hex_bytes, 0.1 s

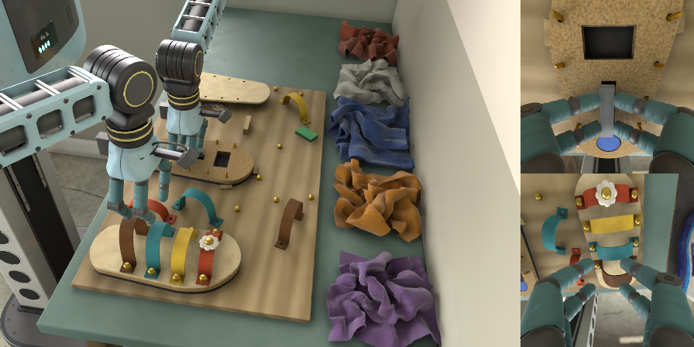R -158 526 481, 0 100 0, -25 0 -97, 30, tips 19 -23 131, 19 23 131, -19 24 131, -19 -24 131. L -125 636 719, 0 100 0, -15 0 -99, 11, tips 19 13 108, 19 -14 108, -19 -13 108, -19 13 108. Base. Camera 663, 3 69 72, 100 -4 0

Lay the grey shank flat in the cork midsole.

800800800800800800BAB800800800800800800800800800800800800805804817800800800FFF800800800800800800800800800800800800800800800
